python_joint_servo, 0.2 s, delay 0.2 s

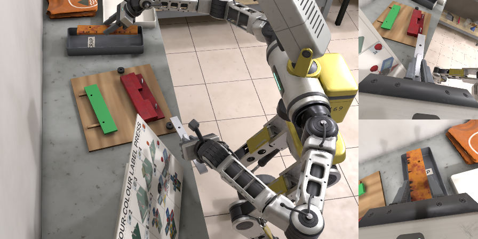R joints 61 62 -51 64 -109 47 2, 635 -525 100, 75 -6 -66, -9 -100 0, 47. L joints 85 68 -85 123 -69 43 -28, 404 107 148, 21 -76 -62, -96 -27 0, 14. Torso joints 324. Base. Camera 616 981 1314, -13 -63 -77, -99 14 5
right.servo_j([1.073, 1.074, -0.892, 1.112, -1.907, 0.816, 0.040])
right.gripper.move(0.047)
left.servo_j([1.492, 1.183, -1.482, 2.152, -1.205, 0.759, -0.496])
left.gripper.move(0.014)
torso.move(0.324)
base.move(0.000, 0.000, 0.000)

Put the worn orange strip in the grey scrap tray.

right.servo_j([1.062, 1.067, -0.889, 1.086, -1.887, 0.799, 0.001])
right.gripper.move(0.043)
left.servo_j([1.492, 1.183, -1.481, 2.153, -1.203, 0.759, -0.496])
left.gripper.move(0.009)
